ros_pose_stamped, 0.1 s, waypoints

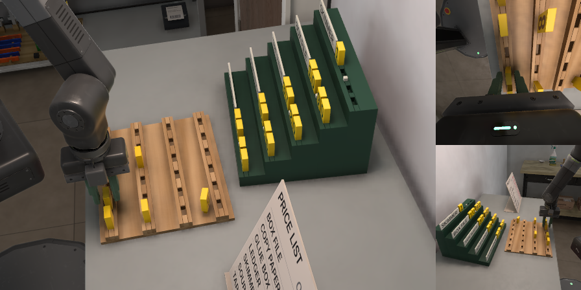R 235 -288 49, 0 0 -100, 91 -41 0, 26. Base. Camera 49 -1020 901, 36 60 -72, 82 -57 -6
pose: {position: {x: 0.2348, y: -0.2875, z: 0.0488}, orientation: {x: -0.839, y: -0.543, z: 0.001, w: 0.001}}
gripper: {position: 0.0258}
base: {forward: 0.0000, left: 0.0000, turn_left: 0.000}

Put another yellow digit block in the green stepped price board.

pose: {position: {x: 0.2351, y: -0.2876, z: 0.0486}, orientation: {x: -0.841, y: -0.542, z: -0.003, w: 0.002}}
gripper: {position: 0.0000}
